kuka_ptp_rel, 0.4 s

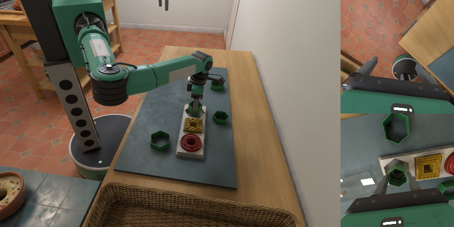R joints 99 93 -106 112 -93 83 -129, 426 -550 878, 0 1 -100, -53 -85 0, 53. L joints 110 49 -95 95 104 -98 46, 602 292 1080, 0 0 -100, 0 -100 0, 110. Torso joints 580. Base. Camera 42 -1161 1448, 29 69 -66, 92 -39 0

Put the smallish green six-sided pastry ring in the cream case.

R: PTP_REL {A1 -1.03, A2 -0.24, A3 -0.63, A4 -0.29, A5 -0.54, A6 -1.50, A7 0.10}
R: GRIP(47.0)
